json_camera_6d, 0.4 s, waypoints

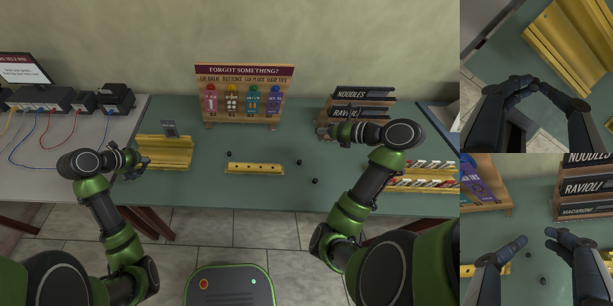R 344 -79 676, 3 -15 99, 100 3 -3, 26, tips 0 -22 145, 12 21 146, -12 21 146. L -331 64 706, -6 34 94, 79 -56 25, 8, tips 0 12 144, 12 -14 146, -12 -14 146. Base. Head -3 54. Camera 703, 0 -59 -81
{"right": {"position": [0.344, -0.079, 0.676], "rotation": [0.028, -0.988, -0.151, 0.999, 0.033, -0.027], "gripper": 0.026, "thumb": [0.000, -0.022, 0.145], "index": [0.012, 0.021, 0.146], "middle": [-0.012, 0.021, 0.146]}, "left": {"position": [-0.331, 0.064, 0.706], "rotation": [-0.611, -0.757, 0.230, 0.789, -0.560, 0.253], "gripper": 0.008, "thumb": [0.000, 0.012, 0.144], "index": [0.012, -0.014, 0.146], "middle": [-0.012, -0.014, 0.146]}, "base": [0.000, 0.000, 0.000], "head": [-0.048, 0.939]}

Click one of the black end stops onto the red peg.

{"right": {"position": [0.344, -0.079, 0.676], "rotation": [0.028, -0.988, -0.151, 0.999, 0.033, -0.026], "gripper": 0.027, "thumb": [0.000, -0.022, 0.145], "index": [0.012, 0.021, 0.146], "middle": [-0.012, 0.021, 0.146]}, "left": {"position": [-0.268, 0.011, 0.692], "rotation": [-0.532, -0.847, -0.022, 0.842, -0.531, 0.099], "gripper": 0.000, "thumb": [0.000, -0.009, 0.134], "index": [0.012, 0.004, 0.139], "middle": [-0.012, 0.005, 0.138]}, "base": [0.000, 0.000, 0.000], "head": [-0.048, 0.939]}
